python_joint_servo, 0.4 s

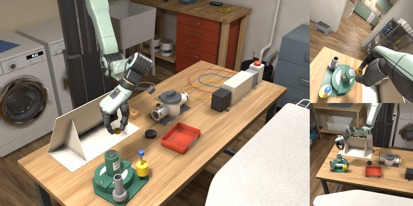R joints 5 28 92 -40 -111 68, 634 -168 1108, -1 0 -100, -1 -100 0, 10, tips 20 34 149, 21 74 150, 8 54 76, -14 52 67. Torso joints 831. Base. Camera 1539 -531 1819, -73 43 -53, 51 86 -1
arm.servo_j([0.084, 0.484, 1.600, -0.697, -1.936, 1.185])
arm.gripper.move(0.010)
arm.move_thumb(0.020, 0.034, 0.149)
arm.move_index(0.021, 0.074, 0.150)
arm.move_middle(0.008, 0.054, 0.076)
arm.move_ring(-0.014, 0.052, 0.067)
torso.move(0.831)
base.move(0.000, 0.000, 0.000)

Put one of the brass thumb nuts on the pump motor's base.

arm.servo_j([0.052, 0.491, 1.380, -0.681, -1.975, 1.594])
arm.gripper.move(0.000)
arm.move_thumb(0.022, 0.047, 0.146)
arm.move_index(0.023, 0.062, 0.146)
arm.move_middle(0.008, 0.053, 0.076)
